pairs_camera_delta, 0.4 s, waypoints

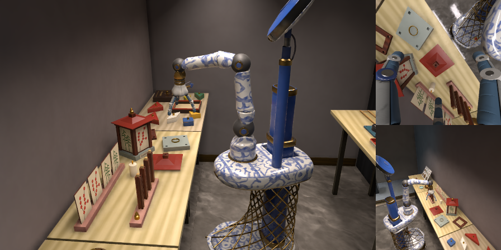R -44 -93 1761, 0 88 47, 26 45 -85, 142, tips 0 -82 147, 71 41 147, -71 41 147. Base. Camera 920, -3 -92 -39

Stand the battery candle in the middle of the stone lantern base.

position x=-6 y=+27 z=+21 rotation rx=-5.0 ry=+1.2 rz=-1.1
